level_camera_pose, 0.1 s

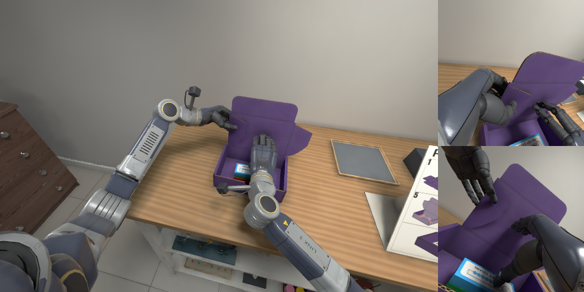R 127 475 449, 13 65 75, 12 -76 64, 96, tips 14 -10 124, 21 105 124, 4 107 125, -13 106 122, -28 103 103. L 58 410 519, 82 51 -27, -31 0 -95, 2, tips 15 -44 119, 21 -61 123, 4 -61 123, -13 -63 122, -28 -65 109. Base. Head 12 44. Camera 574, 0 69 72, 100 0 0
R532619362513565575512424564096t500500500i500500500m500500500r500500500l500500500 L515603380582551473469500405002t500500500i500500500m500500500r500500500l500500500 B500500500 E500500

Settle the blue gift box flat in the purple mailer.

R532621363513565574512424564096t502485494m500501500 L516603380584550477473500404000t502483493i499517494m500506499r500503500l500503500
